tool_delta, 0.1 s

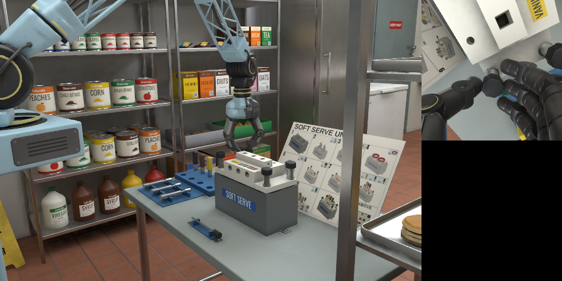R 102 326 1250, 0 100 0, -100 0 -8, 27, tips 0 -25 176, 30 19 178, 0 26 179, -30 20 178. Base. Camera 527, -1 23 97, 100 3 0

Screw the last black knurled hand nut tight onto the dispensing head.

R500501501500500502483t500524488i500490495m500483495r500490495 B500500500
